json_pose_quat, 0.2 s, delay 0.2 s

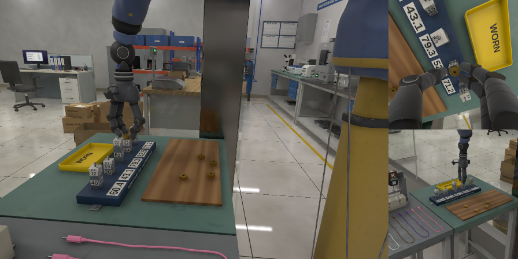R -183 -966 103, 0 0 -100, -60 -80 0, 27, tips 0 -25 176, 15 24 178, -15 24 178. Base. Camera 629 -837 373, -94 12 -31, 12 99 3
{"arm": {"position": [-0.183, -0.966, 0.103], "rotation": [0.000, -0.949, 0.315, -0.002], "gripper": 0.027, "thumb": [0.000, -0.025, 0.176], "index": [0.015, 0.024, 0.178], "middle": [-0.015, 0.024, 0.178]}, "base": [0.000, 0.000, 0.000]}

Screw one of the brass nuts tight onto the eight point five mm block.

{"arm": {"position": [-0.184, -0.966, 0.103], "rotation": [-0.002, -0.989, 0.147, -0.003], "gripper": 0.018, "thumb": [0.000, -0.021, 0.176], "index": [0.015, 0.019, 0.178], "middle": [-0.015, 0.020, 0.178]}}
